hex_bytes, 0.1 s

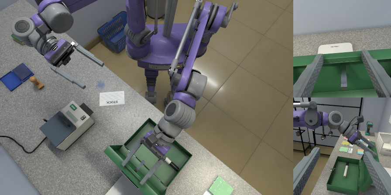R -171 491 304, 84 19 -52, -53 4 -85, 80. L -39 642 31, -57 53 -62, -74 0 67, 70. Camera 873, 0 91 42, 100 0 0

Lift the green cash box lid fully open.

8008008008008008000008027FF7FC80080080000B
